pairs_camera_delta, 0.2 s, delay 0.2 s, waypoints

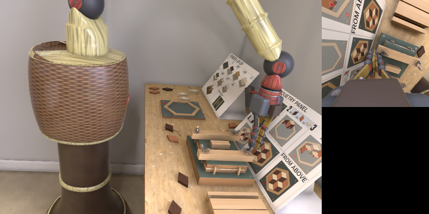R 321 124 806, -9 90 43, -90 11 -43, 0. Base. Camera 556, 10 -90 -43

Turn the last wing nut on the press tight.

position x=-13 y=+21 z=-47 rotation rx=-0.2 ry=+0.1 rz=-0.4 grip=+1 | base forward=+0 left=-1 turn_left=+0.0
